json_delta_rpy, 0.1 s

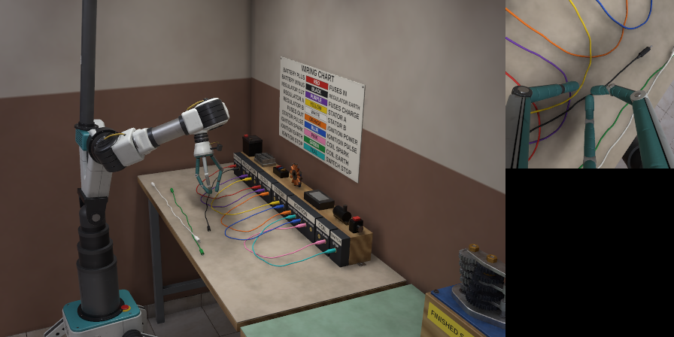R 460 -146 89, 1 -34 -94, -100 -6 1, 16, tips 0 -27 199, 8 4 200, -7 4 199. Base. Camera -429 -2183 997, 44 83 -34, 88 -47 0

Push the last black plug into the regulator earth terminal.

{"arm": {"position": {"x": -15.3, "y": -22.9, "z": -4.4}, "rotation": {"roll": -0.6, "pitch": 0.1, "yaw": -4.0}}}
